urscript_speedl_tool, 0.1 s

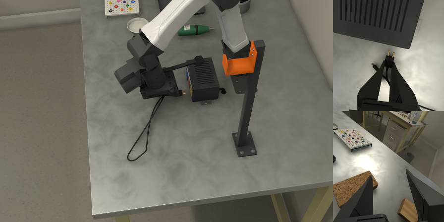R -110 1000 1638, -72 35 -59, -68 -50 54, 75. L 12 1086 893, 16 96 21, 14 19 -97, 17. Camera 1118, -1 80 60, 100 2 0

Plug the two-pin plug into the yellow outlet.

speedl(in_tool([0.000, 0.000, 0.000, 0.00, 0.00, 0.00]), a=5) # right
rq_move(0) # right
speedl(in_tool([0.035, -0.004, 0.016, -0.10, -0.32, 0.01]), a=5) # left
rq_move(231) # left
